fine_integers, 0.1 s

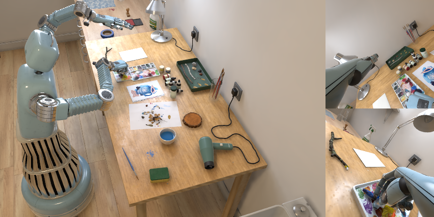R 569 308 771, 2 2 -100, 83 55 3, 12, tips 16 74 127, 25 102 127, 7 103 127, -9 63 70, -20 61 62. L 537 325 1062, 0 0 -100, -100 1 0, 54, tips 57 -140 60, 29 -204 87, 5 -218 92, -20 -206 88, -44 -175 77. Camera 285 -1322 2117, 24 66 -72, 95 -31 3
56853,30812,77055,14785,27618,491,1230,1605,7366,12725,2507,10202,12716,694,10290,12681,-931,6349,6991,-2043,6054,6154,53652,32481,106183,22066,-22313,21,5426,5686,-14044,6038,2904,-20426,8705,461,-21814,9174,-1972,-20600,8795,-4429,-17528,7677

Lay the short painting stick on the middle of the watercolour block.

56814,30815,76916,14784,27618,480,0,1594,7762,12719,2447,9845,12658,617,9953,12621,-931,6349,6591,-1943,6054,5754,53658,32494,106175,22067,-22312,17,5440,5729,-14041,6111,2925,-20370,8646,472,-21742,9238,-1988,-20607,8796,-4438,-17520,7690
